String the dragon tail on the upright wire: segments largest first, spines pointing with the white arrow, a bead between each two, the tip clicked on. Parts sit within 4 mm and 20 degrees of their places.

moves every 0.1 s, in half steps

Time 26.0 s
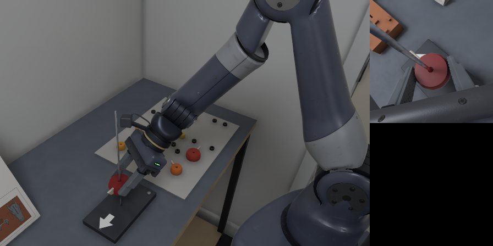C537 R473647376442576470455501589050e543526374

R497578499
R497568499
R497548499501500502500
R497530499
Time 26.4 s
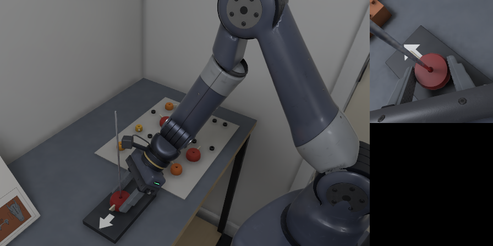C537 R473661376442576470455500589050e532536380

R497514499
hold
hold
R497500499500500500515
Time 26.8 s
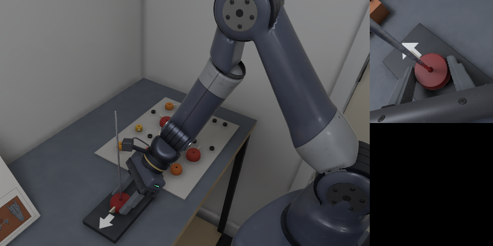C537 R473662376442576471455500589051e531537380

hold
hold
hold
R504494502
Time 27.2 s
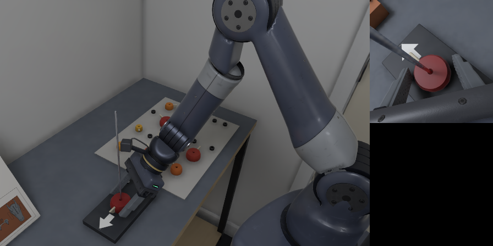C537 R473662376442576471455500589065e531537380

R513482506
R526468512
R540454522
R552444533500502500500
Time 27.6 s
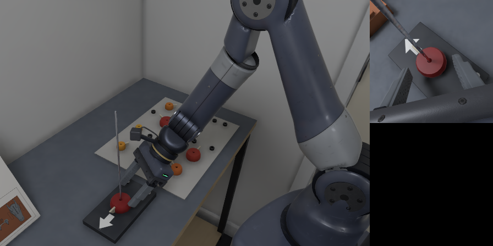C537 R479655380441576471455500589065e537532380

R556452552498510501500
R557466571500520500500
R552478583500534500500
R550486587500546500500
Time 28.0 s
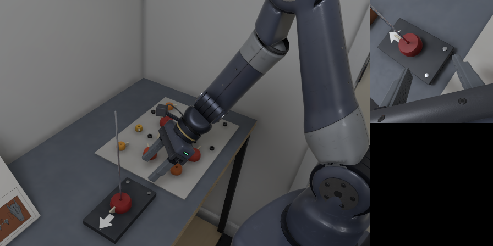C537 R490648394437575480470500595065e551525383

R549492589500550500500
R549496592500552500500
R547500593502552499500
R547504593502550499500
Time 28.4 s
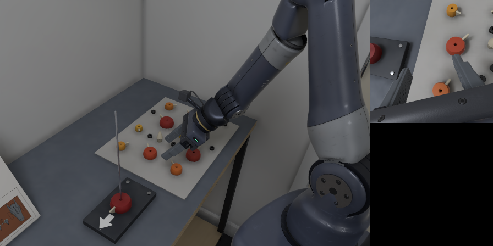C537 R502647416435575508512500599065e558524386

R547510589500546500500
R543516579500538500500
R533518560502522499500
R523516540502508499500
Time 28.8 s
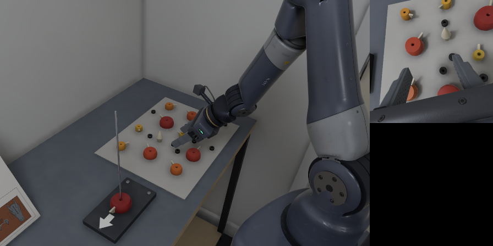C537 R510651431438575522534500594065e561526393

R510510520
hold
hold
R502500499
R500502500500500500467
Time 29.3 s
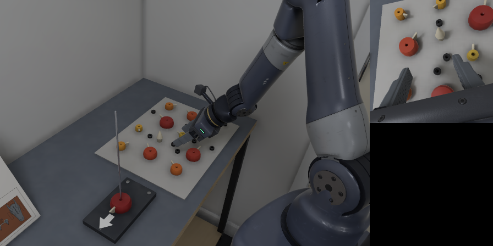C537 R511652432438575523534500594065e561527395

R493512504
R486526509
R490544506
R497554502
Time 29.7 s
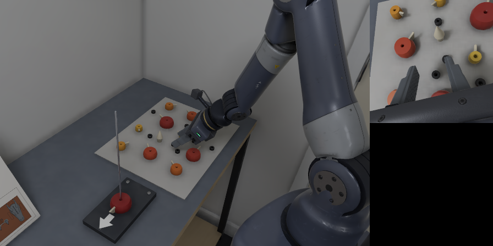C537 R509658434438576522534500594038e557532400

R500548500
R500536500
R502518499
hold
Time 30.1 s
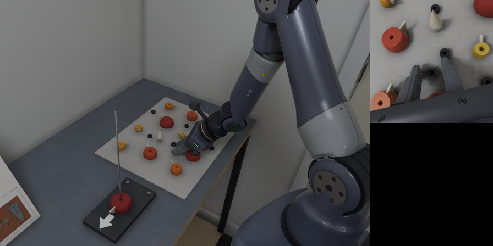C537 R509666434438576522534500594032e553538406

hold
hold
R500498500500502500468
hold
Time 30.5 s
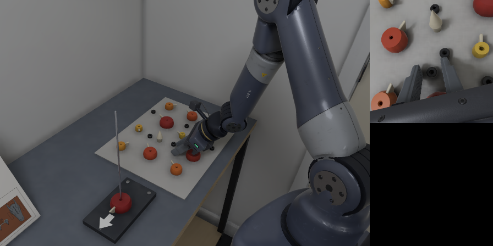C537 R509666434439576523535500594027e553538406

hold
hold
hold
hold
R503496501
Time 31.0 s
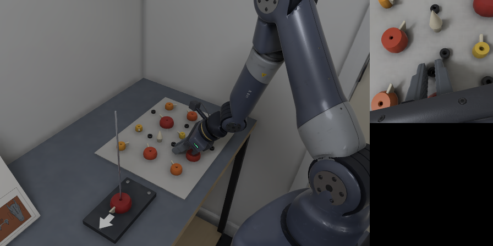C537 R509666434439576523535500594014e553538406

R502478499
R501456497
R497430492500498500500
R494412483500494500500
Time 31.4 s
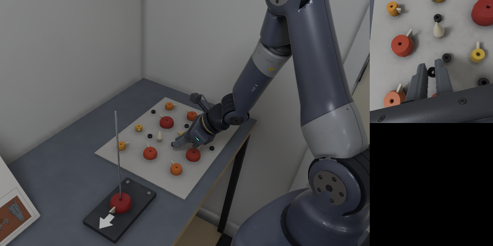C537 R508657433438576523535500594014e557531399

R488406470500486500500
R478410457500476500500
R470414448498470501500
R467416440497468499500
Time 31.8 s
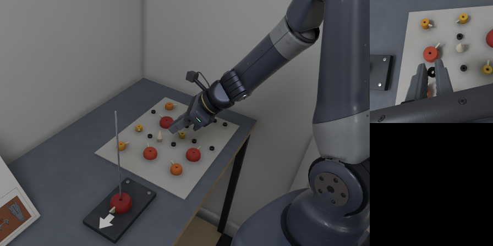C537 R503636425435575513520500598014e566519381

R467420433499466498500
R466424431500466500500
R463426431500468500500
R462426429498468501500
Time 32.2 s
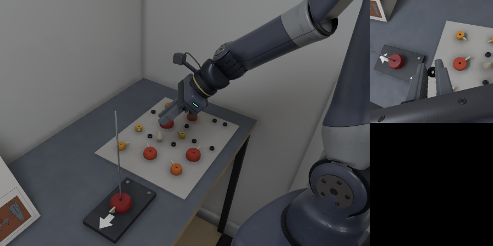C537 R495619410435576497495499600014e573514367

R460424429498466501500
R462426432498466501500
R461424430500466500500
R463424431500468500500
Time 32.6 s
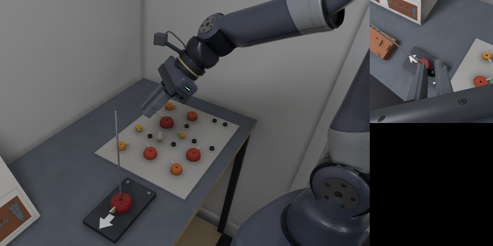C537 R486603395437576481470499595014e577513360

R464428433498472501500
R466434439498478501500
R473448453498486501500
R481462467498494501500
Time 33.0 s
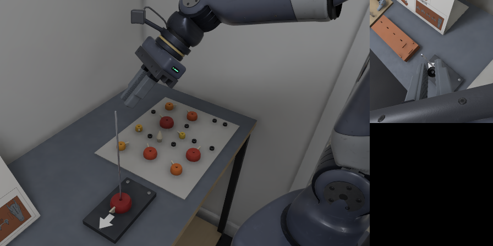C537 R479590383441576471455500590014e579512357

R492480484
hold
R501498502
hold
hold
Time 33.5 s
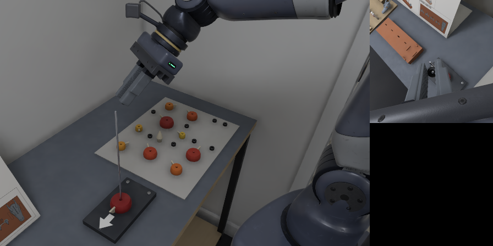C537 R477586380441575470454500589014e579512356

hold
hold
R501500502
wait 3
R493500493
R484502486
R483504485
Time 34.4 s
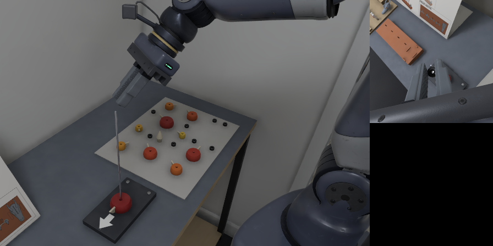C537 R475587379441575470454500589014e578512356

R485506488
R491508494
R498508497
R502508499
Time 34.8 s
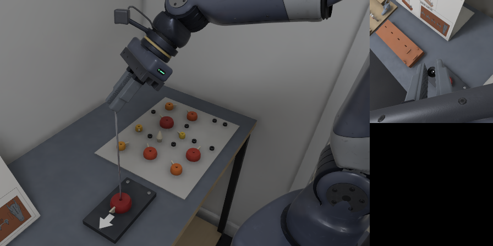C537 R472589376441575470454500589014e576512357

R502512499
R500520500
R501532502
R503550501
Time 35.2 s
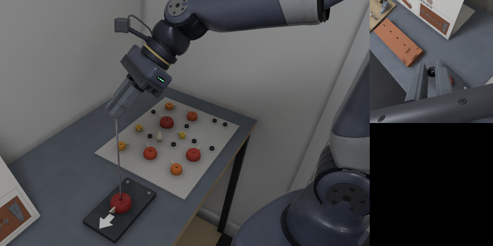C537 R472593376442575470454500589014e575513358

R500566500
R500580500
R501592502
R500600500
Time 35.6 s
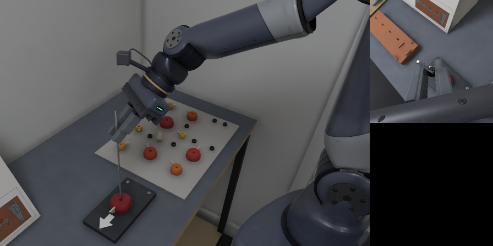C537 R472611376442575470454500589014e566515362

R500600500
R500598500
R500598500
R500598500
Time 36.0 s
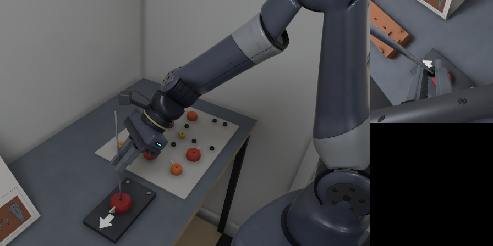C537 R473633376442575470455500589014e552521370

R500594500
R500586500
R500574500499500503500
R500552500
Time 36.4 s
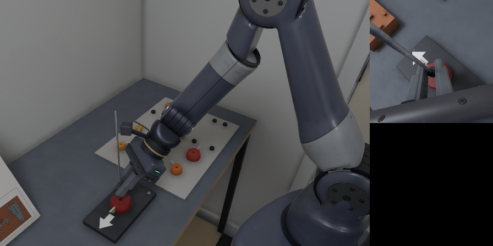C537 R473652376442575470454500589014e538531377

R500534500
R500516500
hold
hold
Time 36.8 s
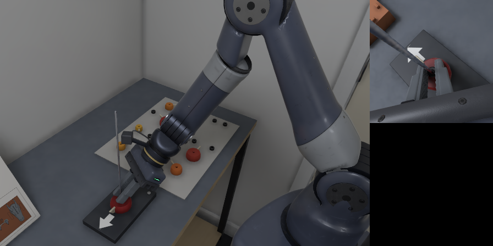C537 R473657376442575470454500589014e534534379

R500500500500500500540
R500500500500500500540
R500498500500500500540
R501498502502500499538
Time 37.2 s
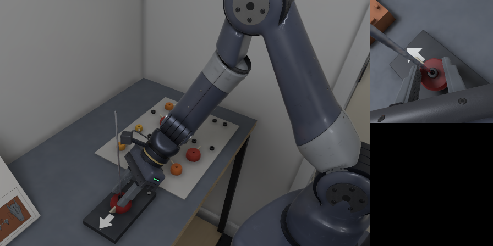C537 R473657376442575470454500589040e534534379

hold
hold
hold
hold
